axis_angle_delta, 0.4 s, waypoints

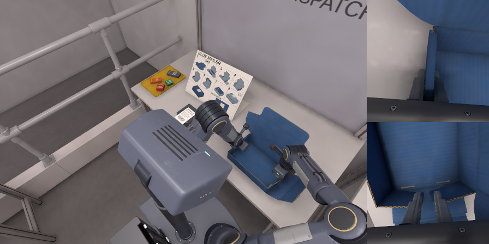R 470 -114 891, 6 1 -100, 100 -7 6, 20. L 506 126 822, 50 -2 -87, -3 -100 0, 10. Base. Camera -48 -148 1831, 33 50 -80, 76 -65 -9

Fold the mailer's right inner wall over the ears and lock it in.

right position: -0.8 -1.2 3.1; rotation: 0.27 -0.21 -0.94 22.1; gripper: 1.5
left position: 0.3 0.0 -0.3; rotation: 0.07 -1.00 -0.01 2.4; gripper: 0.7
base: 0.0 0.0 0.0
